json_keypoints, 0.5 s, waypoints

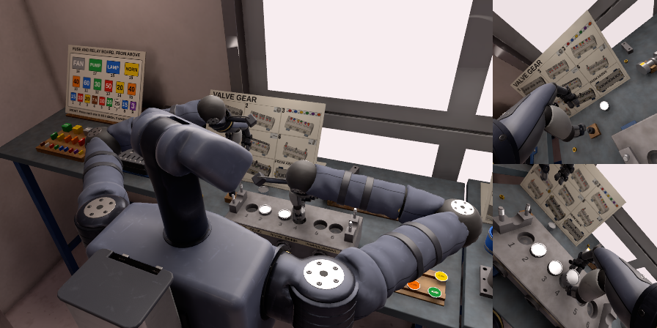R 440 -54 137, 1 0 -100, 96 28 1, 28, tips 15 26 124, 24 69 125, 6 69 125, -10 43 56, -22 42 51. L 555 170 202, 0 0 -100, -100 -1 0, 41, tips 15 -19 124, 23 -75 125, 6 -75 125, -10 -40 66, -21 -40 59. Base. Camera -323 -330 874, 71 39 -58, 43 -90 -8
{"right": {"points": [438.7, -54.5, 256.6, 416.7, -60.9, 136.4, 462.4, -47.6, 136.8], "thumb": [14.9, 26.1, 124.0], "index": [24.2, 68.8, 125.1], "middle": [6.4, 68.5, 125.1], "ring": [-10.1, 43.3, 55.7], "little": [-22.0, 42.1, 50.9]}, "left": {"points": [555.0, 169.5, 322.4, 525.1, 169.2, 202.3, 585.6, 170.1, 202.5], "thumb": [15.2, -19.1, 124.2], "index": [23.4, -74.6, 125.4], "middle": [6.3, -74.7, 125.2], "ring": [-9.7, -40.4, 65.8], "little": [-21.1, -39.5, 59.5]}, "base": [0.0, 0.0, 0.000]}

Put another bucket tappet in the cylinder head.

{"right": {"points": [437.4, -55.7, 243.4, 423.3, -60.6, 123.2, 454.9, -51.3, 123.6], "thumb": [16.3, 44.4, 118.9], "index": [22.2, 57.8, 122.1], "middle": [6.1, 59.4, 122.1], "ring": [-10.4, 42.7, 55.8], "little": [-21.4, 41.7, 51.0]}, "left": {"points": [555.0, 169.4, 322.5, 525.2, 169.1, 202.4, 585.6, 170.0, 202.6], "thumb": [15.3, -18.9, 124.3], "middle": [6.3, -74.4, 125.2], "little": [-20.9, -39.5, 59.6]}}
